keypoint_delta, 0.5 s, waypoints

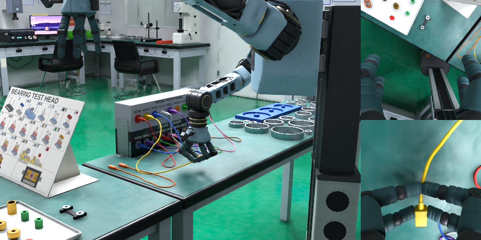R 58 513 1471, -2 100 -2, -81 0 58, 0, tips 19 -4 108, 19 6 108, -19 13 107, -19 -13 107. L -238 96 1094, 0 100 0, 20 0 98, 112, tips 19 66 131, 19 -66 131, -19 -66 131, -19 66 131. Base. Camera 538, 0 24 97, 100 0 0

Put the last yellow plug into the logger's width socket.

R501376520507500512500500488t500514486i500479477m500479480r500521480 L500500500 B500500500
